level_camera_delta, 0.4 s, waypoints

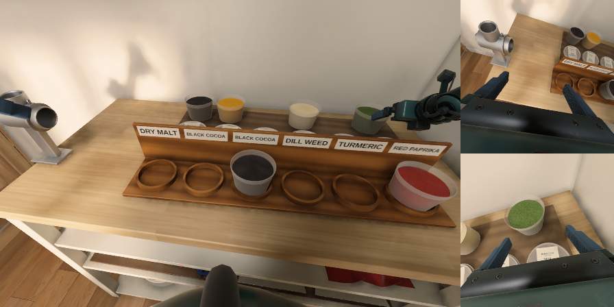R 512 324 533, 16 65 74, 98 -1 -21, 110. L -395 160 291, 8 71 70, 99 0 -10, 110. Base. Head -2 41. Camera 1251, 0 66 75, 100 0 0

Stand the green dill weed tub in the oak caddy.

R486541567
